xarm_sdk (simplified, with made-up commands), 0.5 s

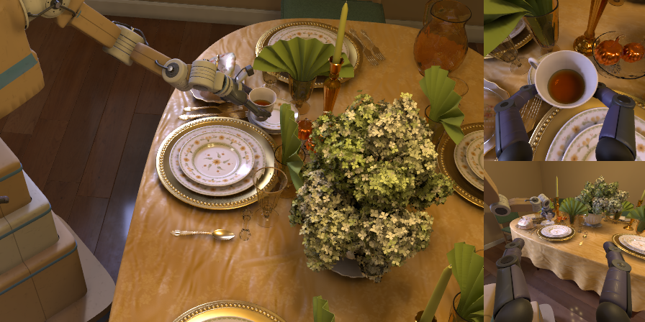R 272 -24 242, 31 95 -7, 95 -31 -2, 126, tips 0 -74 146, 0 74 147. L 350 709 104, 21 71 -67, 96 -28 0, 61, tips 0 42 145, 0 -36 139. Camera 1383 -291 1396, -51 46 -73, 65 76 3
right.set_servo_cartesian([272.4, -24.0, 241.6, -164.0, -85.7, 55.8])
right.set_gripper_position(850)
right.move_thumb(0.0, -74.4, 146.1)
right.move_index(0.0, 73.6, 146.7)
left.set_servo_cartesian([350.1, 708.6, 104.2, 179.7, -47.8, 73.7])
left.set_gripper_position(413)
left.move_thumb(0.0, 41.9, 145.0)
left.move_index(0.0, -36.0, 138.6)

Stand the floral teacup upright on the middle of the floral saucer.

right.set_servo_cartesian([272.2, -24.1, 241.7, -164.3, -85.7, 56.1])
left.set_servo_cartesian([338.2, 768.1, 80.4, 180.1, -47.9, 76.7])
left.set_gripper_position(312)
left.move_thumb(0.0, 28.2, 143.5)
left.move_index(0.0, -18.3, 134.1)
